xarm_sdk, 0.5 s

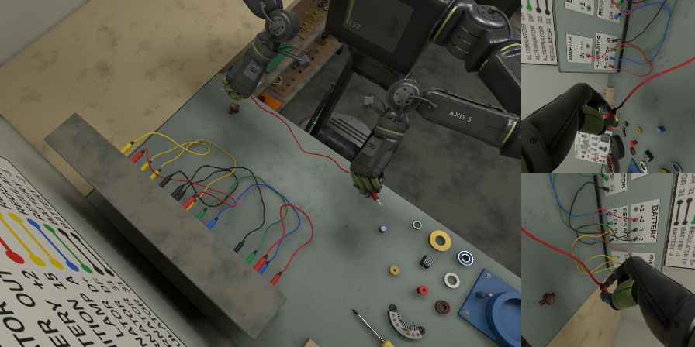R 440 -197 210, 11 -61 -79, 94 33 -12, 1, tips 14 36 124, 16 58 126, 6 44 65, -10 42 58, -22 41 52. L 449 248 207, 22 59 -77, -93 37 1, 0, tips 14 -39 124, 16 -61 125, 6 -44 64, -10 -42 57, -21 -41 52. Base. Camera 781 223 922, -26 -27 -93, -64 77 -5
right.set_servo_cartesian([440.4, -196.7, 210.4, -171.4, 37.3, 114.8])
right.set_gripper_position(5)
right.move_thumb(14.3, 35.5, 124.3)
right.move_index(16.2, 58.0, 126.0)
right.move_middle(6.0, 44.2, 64.7)
right.move_ring(-10.2, 42.3, 58.0)
right.move_little(-21.8, 41.3, 52.5)
left.set_servo_cartesian([448.8, 248.5, 206.7, 179.0, 39.3, -112.2])
left.set_gripper_position(0)
left.move_thumb(14.2, -38.6, 124.0)
left.move_index(15.8, -61.3, 125.1)
left.move_middle(6.3, -44.3, 64.0)
left.move_ring(-10.1, -42.5, 57.4)
left.move_little(-21.4, -41.0, 52.0)
base.move(0.0, 0.0, 0.0)

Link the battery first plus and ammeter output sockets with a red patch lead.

right.set_servo_cartesian([506.1, -151.1, 233.6, -165.1, 28.7, 136.6])
right.set_gripper_position(0)
right.move_thumb(16.3, 49.6, 119.3)
right.move_index(18.2, 42.9, 120.1)
right.move_middle(6.0, 45.2, 62.7)
right.move_ring(-10.2, 43.0, 56.7)
right.move_little(-21.5, 41.3, 51.2)
left.set_servo_cartesian([513.4, 211.0, 231.8, 178.9, 38.5, -132.4])
left.move_thumb(16.2, -50.6, 119.0)
left.move_index(17.8, -49.3, 121.1)
left.move_middle(6.3, -45.1, 63.6)
left.move_ring(-10.1, -43.2, 56.7)
left.move_little(-21.4, -41.4, 51.9)
base.move(0.0, -0.1, 0.0)
